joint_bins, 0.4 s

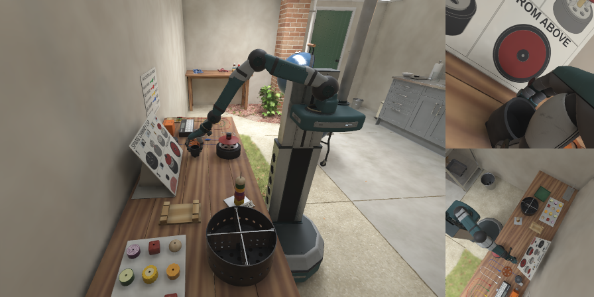R joints 101 65 86 -7 0, -48 -635 894, 0 0 -100, -19 -98 0, 48, tips 15 16 124, 24 78 125, 6 79 125. Torso joints 796. Base. Camera 1015 -522 1488, -87 4 -48, 4 100 2

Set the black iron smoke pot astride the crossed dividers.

128 122 132 130 128 87 128 128 128 128 128 128 128 128 128 128 128 128 128
